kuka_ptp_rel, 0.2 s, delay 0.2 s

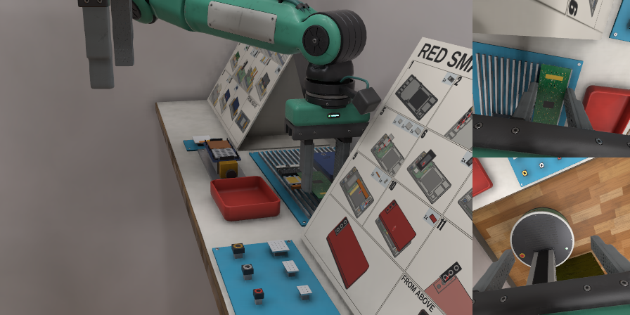R joints 50 43 -74 133 -120 100 -96, 368 -148 256, 0 0 -100, 0 -100 0, 110. L joints 42 7 -57 61 37 -85 -37, 623 45 49, -1 1 -100, -98 -19 1, 38. Torso joints 846. Camera 482 -724 356, 2 94 -33, 100 -2 0

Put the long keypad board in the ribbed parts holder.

R: PTP_REL {A1 -0.01, A2 0.04, A3 0.01, A4 -0.02, A5 0.01, A6 -0.04, A7 -0.06}
L: PTP_REL {A1 -0.10, A2 -0.47, A3 -0.07, A4 -1.41, A5 -0.17, A6 1.00, A7 -0.44}
L: GRIP(35.5)
